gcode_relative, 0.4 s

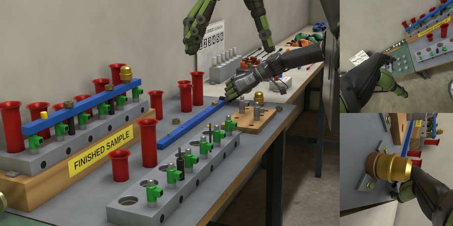R 400 -631 13, 64 -40 -65, 53 85 0, 16, tips 15 25 124, 15 68 125, 6 44 74, -10 40 66, -21 39 60. L 280 381 397, 0 0 -100, -100 0 0, 96, tips 15 12 123, 21 -106 124, 4 -106 125, -13 -107 122, -28 -104 102. Base. Camera 197 1100 519, 24 -92 -30, -97 -24 -4

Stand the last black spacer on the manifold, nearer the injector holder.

T1 G91 G1 X0.0 Y0.0 Z0.0 A0.0 B0.0 C0.0 S6.5
T1 M100 (thumb) 0.0 6.7 0.0
T1 M100 (index) 0.5 -7.9 -0.1
